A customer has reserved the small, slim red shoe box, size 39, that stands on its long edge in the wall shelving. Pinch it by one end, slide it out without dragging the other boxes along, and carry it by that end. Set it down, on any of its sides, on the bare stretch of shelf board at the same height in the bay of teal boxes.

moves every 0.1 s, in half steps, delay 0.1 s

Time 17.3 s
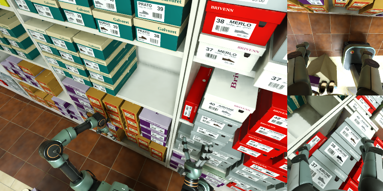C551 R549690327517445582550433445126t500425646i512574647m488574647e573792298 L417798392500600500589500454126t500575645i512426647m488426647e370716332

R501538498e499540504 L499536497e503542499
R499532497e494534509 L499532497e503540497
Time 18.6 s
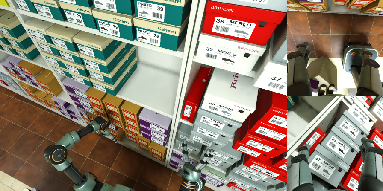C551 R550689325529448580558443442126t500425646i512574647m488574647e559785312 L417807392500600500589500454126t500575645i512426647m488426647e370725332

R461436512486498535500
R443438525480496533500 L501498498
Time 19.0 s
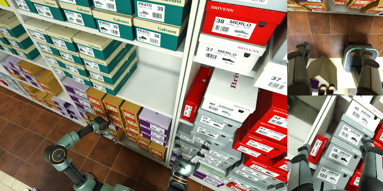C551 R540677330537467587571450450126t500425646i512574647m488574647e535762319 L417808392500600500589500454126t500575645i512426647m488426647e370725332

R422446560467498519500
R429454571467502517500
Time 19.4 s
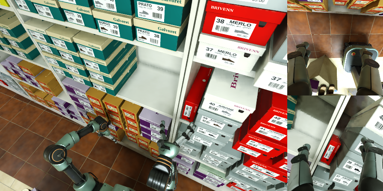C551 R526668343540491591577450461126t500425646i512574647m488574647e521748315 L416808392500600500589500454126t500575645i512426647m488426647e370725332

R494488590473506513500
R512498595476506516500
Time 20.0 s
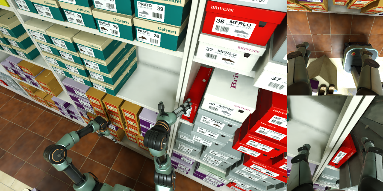C551 R531671373544524587585457469126t500425646i512574647m488574647e515733304 L417808392500600500589500454126t500575645i512426647m488426647e370725332

hold
hold
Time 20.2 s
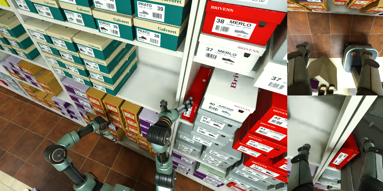C551 R531671374544524587585457469126t500425646i512574647m488574647e515733304 L417808392500600500589500454126t500575645i512426647m488426647e370725332

hold
hold
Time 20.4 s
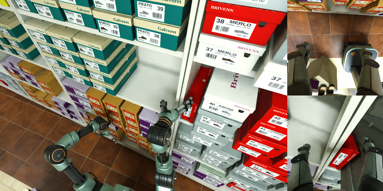C551 R532671374544524587585457469126t500425646i512574647m488574647e516733304 L417808392500600500589500454126t500575645i512426647m488426647e370725332

R503498497
R504498495
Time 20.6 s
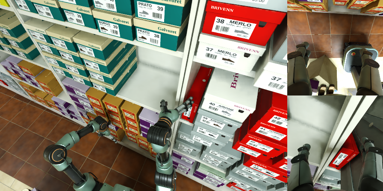C551 R532671374544524587585457469126t500425646i512574647m488574647e516733304 L417808392500600500589500454126t500575645i512426647m488426647e370725332

hold
R503498497
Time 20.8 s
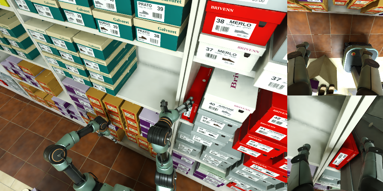C551 R532671374544524587585457469126t500425646i512574647m488574647e516733304 L417808392500600500589500454126t500575645i512426647m488426647e370725332

hold
hold
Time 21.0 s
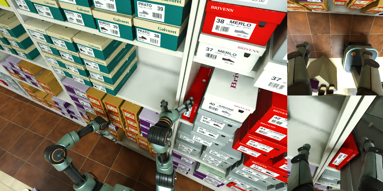C551 R532671374544524587585457469126t500425646i512574647m488574647e516733304 L417808392500600500589500454126t500575645i512426647m488426647e370725332

R515502521501494498500
R528504548501488498500
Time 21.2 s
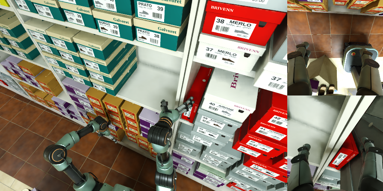C551 R533671375542523588585457470126t500425646i512574647m488574647e516733304 L416807392500600500589500454126t500575645i512426647m488426647e370725332

R539510563503484499500
R538510560505484498500
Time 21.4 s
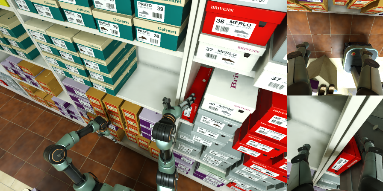C551 R537672383538523590586456475126t500425646i512574647m488574647e519733303 L417808392500600500589500454126t500575645i512426647m488426647e370725332

R538516556504486500500
R536520551504488501500
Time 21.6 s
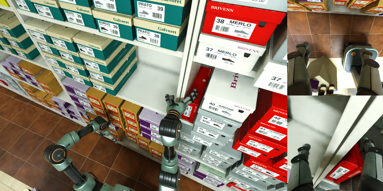C551 R541674389533522592587456479126t500425646i512574647m488574647e521734304 L417808392500600500589500454126t500575645i512426647m488426647e370725332

R522520530501492503500
R508520512499498504500
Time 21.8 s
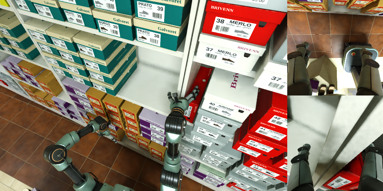C551 R543676393530522593589457481126t500425646i512574647m488574647e523735304 L417808392500600500589500454126t500575645i512426647m488426647e370725332

hold
R499502497
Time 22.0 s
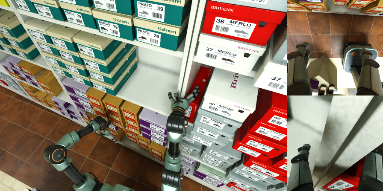C551 R543678394530523593589458481126t500425646i512574647m488574647e524736305 L417808392500600500589500454126t500575645i512426647m488426647e370725332

hold
R501500496
hold
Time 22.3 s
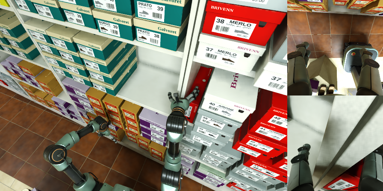C551 R543678394530523593589458481126t500425646i512574647m488574647e524737306 L417808392500600500589500454126t500575645i512426647m488426647e370725332

hold
hold
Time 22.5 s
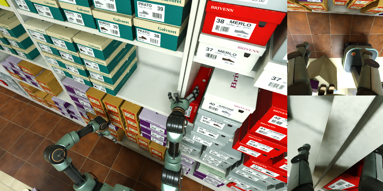C551 R543678394530523593589458481126t500425646i512574647m488574647e524737306 L417808392500600500589500454126t500575645i512426647m488426647e370725332

hold
hold
R499498497
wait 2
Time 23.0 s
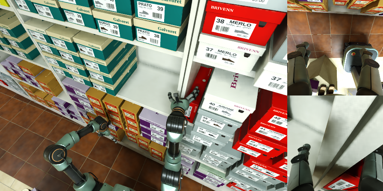C551 R543678394530523593589458481126t500425646i512574647m488574647e524737306 L417808392500600500589500454126t500575645i512426647m488426647e370725332

hold
R501508496
R501528496
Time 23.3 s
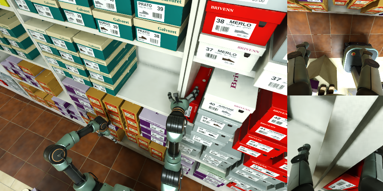C551 R543678394530523593589458481126t500425646i512574647m488574647e524738307 L417808392500600500589500454126t500575645i512426647m488426647e370725332

R501538498
R503534499
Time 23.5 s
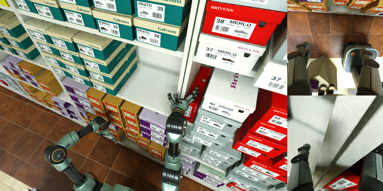C551 R543680393530521593588457481126t500425646i512574647m488577645e525743311 L416807392500600500589500454126t500575645i512426647m488426647e370725332

R506524500m500495502
R507516503m500493503
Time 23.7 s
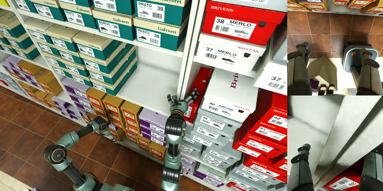C551 R542682393530521593588455482126t500425646i512574647m488579644e525743311 L416807392500600500589500454126t500575645i512426647m488426647e370725332

R504514500501504507500m500491504
R501514492m500490505
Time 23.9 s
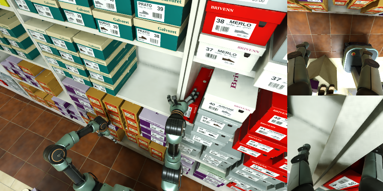C551 R542682392530523593588455483126t500425646i512574647m488580644e525742310 L416808392500600500589500454126t500575645i512426647m488426647e370725332

R495514485m500488505
R493512480m500487506
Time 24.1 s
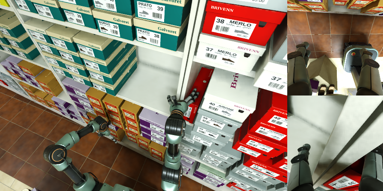C551 R542682391530523593587454484126t500425645i512574647m488581644e525743311 L416808392500600500589500454126t500575645i512426647m488426647e370725332

R491512479m500485506
R490514481m500483506
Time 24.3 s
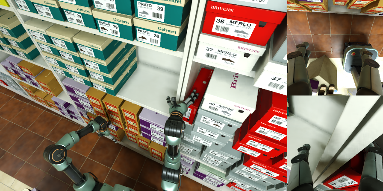C551 R541682389530523593587454484126t500425645i512574647m488581644e525744312 L416808392500600500589500454126t500575645i512426647m488426647e370725332

R493514484m500482507
R498514495502504512500m500482506
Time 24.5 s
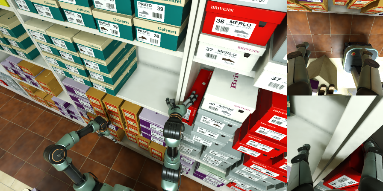C551 R539682387530522593587454483126t500425645i512574647m488580644e525745312 L416808392500600500589500454126t500575645i512426647m488426647e370725332

Rm500480507
Rm500478507
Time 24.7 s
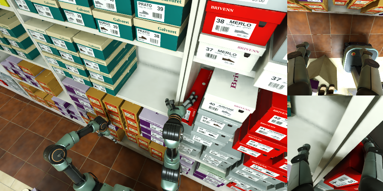C551 R539682387530523593587454483126t500425645i512574647m488581644e525745312 L416808392500600500589500454126t500575645i512426647m488426647e370725332

Rm500477508
R501504498m500476508
R501488498m500475508
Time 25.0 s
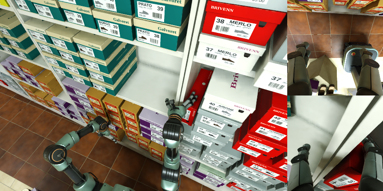C551 R539682387530522593587454483126t500425645i512574647m488580644e525745312 L416808392500600500589500454126t500575645i512426647m488426647e370725332

R502474501m500474508
R505468504
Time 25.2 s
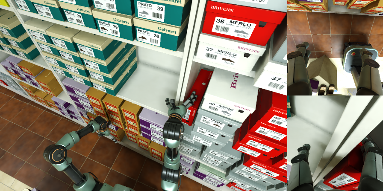C551 R540680387530523592588455483126t500425645i512574647m488571648e524741309 L417808392500600500589500454126t500575645i512426647m488426647e370725332

R511474515
R519484527m500500499
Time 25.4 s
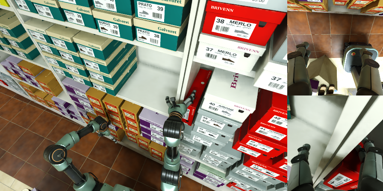C551 R540677388530524592588457482123t500425645i512574647m488557652e523736305 L416808392500600500589500454126t500575645i512426647m488426647e370725331

R517502526504500501500m500515496
R512518518m500518495
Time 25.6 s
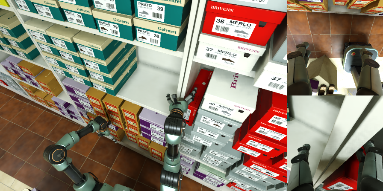C551 R542676391530524592589458482123t500425646i512574647m488557651e522734303 L416807392500600500589500454126t500575645i512426647m488426647e370725332

R507530509m500514496
R504532501
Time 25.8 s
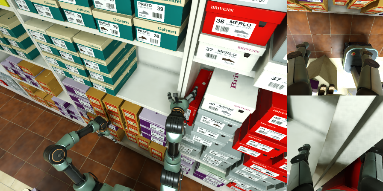C551 R543679393530523593589458481126t500425646i512574647m488570648e524739307 L417807392500600500589500454126t500575645i512426647m488426647e370725332

R501530496m500503499
R503526497
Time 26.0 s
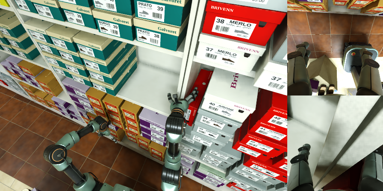C551 R542680393530521593588457482126t500425645i512574647m488575646e525742310 L416807392500600500589500454126t500575645i512426647m488426647e370725332

R504522495
R503520493m500498501
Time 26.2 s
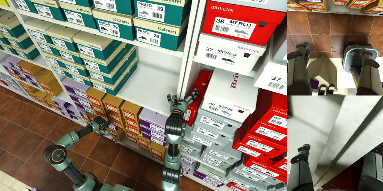C551 R542681392530523593588455483126t500425645i512574647m488577645e525742310 L416807392500600500589500454126t500575645i512426647m488426647e370725332

R501518487m500496502
R498518482
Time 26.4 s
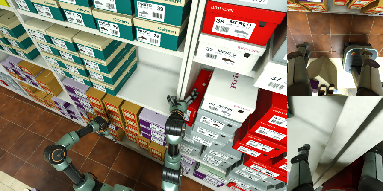C551 R542681392529523593588455484126t500425645i512574647m488578645e525743310 L416808392500600500589500454126t500575645i512426647m488426647e370725332

R497516480503506510500m500493503
R498516478m500490504
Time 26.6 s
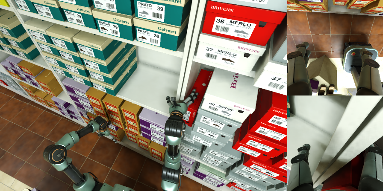C551 R540682390529523593587453484126t500425645i512574647m488580644e525744312 L416808392500600500589500454126t500575645i512426647m488426647e370725332

R496516479m500489504
R495516481m500488504
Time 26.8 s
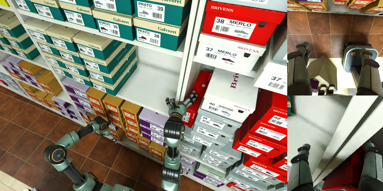C551 R539682387529523593587453484126t500425645i512574647m488580644e525745312 L416808392500600500589500454126t500575645i512426647m488426647e370725332

R495516481m500486505
R492514482501506513500m500484506
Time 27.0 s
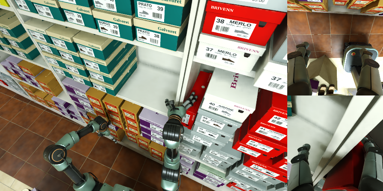C551 R538682385529522593587453484126t500425645i512574647m488581643e525746313 L416808392500600500589500454126t500575645i512426647m488426647e370725332

R490514481m500482507
R488514482m500480507
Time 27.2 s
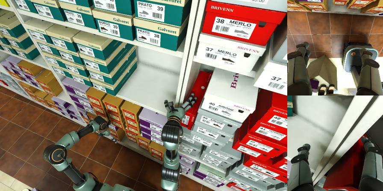C551 R537681383530522593587453483126t500425645i512574647m488582643e524746313 L416808392500600500589500454126t500575645i512426647m488426647e370725332

R486514486m500477508
R485514488m500475509
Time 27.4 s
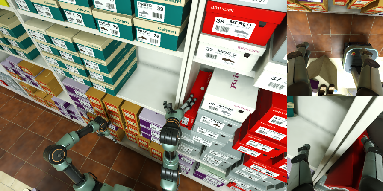C551 R535681381530522593587453482126t500425645i512574647m488583642e523746313 L416807392500600500589500454126t500575645i512426647m488426647e370725332

R487508490499504513500m500473509
R493492495m500475508
